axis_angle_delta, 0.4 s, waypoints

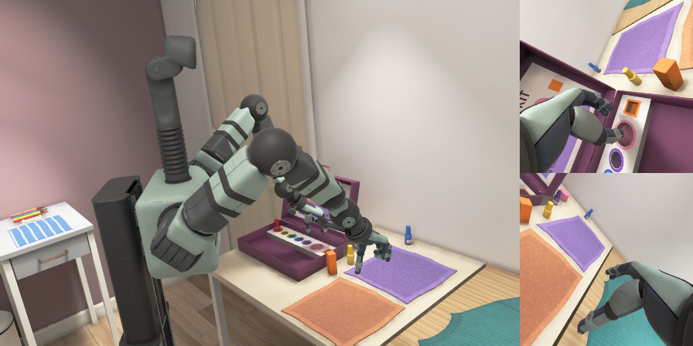R 521 -76 199, -1 0 -100, 86 51 -1, 81, tips 13 -11 103, 20 89 104, 5 90 105, -9 34 56. L 440 345 100, 0 0 -100, -99 -10 0, 33, tips 12 -16 105, 20 -62 105, 6 -62 105, -9 -34 55. Base. Camera 255 -1077 798, 1 95 -30, 99 -4 -11

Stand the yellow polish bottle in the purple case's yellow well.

right position: 0.0 0.0 0.0; thumb: 0.0 0.0 0.0; index: 0.0 0.0 0.0; middle: 0.0 0.0 0.0; ring: 0.0 0.0 0.0
left position: 10.4 -6.6 1.0; rotation: -0.32 -0.95 0.04 0.4; gripper: 3.3; thumb: 0.0 0.0 0.0; index: 0.0 0.0 0.0; middle: 0.0 0.0 0.0; ring: 0.0 0.0 -0.1
base: 0.0 0.0 0.0
